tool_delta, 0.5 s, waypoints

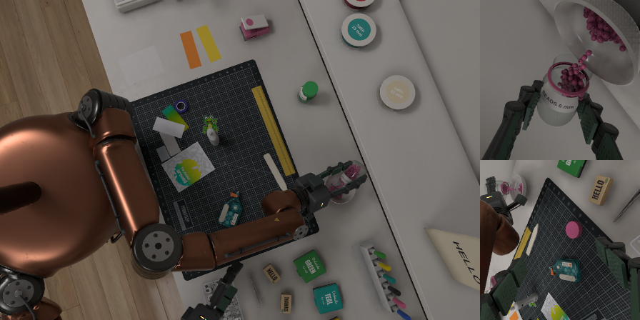R -20 889 -229, 47 71 53, -14 65 -74, 99. L 333 981 57, 88 29 37, -48 53 70, 51. Camera 1067, 0 100 10, 100 0 0

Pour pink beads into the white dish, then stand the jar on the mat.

R500500500 L502492499501499517491
